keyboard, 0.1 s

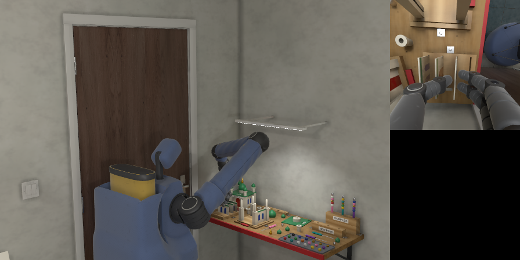R 171 961 3036, 0 100 -1, -74 -1 -67, 11, tips 0 -18 176, 15 16 178, -15 16 178. Base. Camera 1049, 0 16 99, 100 1 0

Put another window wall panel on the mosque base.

> a1 f1 x5 thumb 0 4 0 index 0 -3 0 middle 0 -7 0
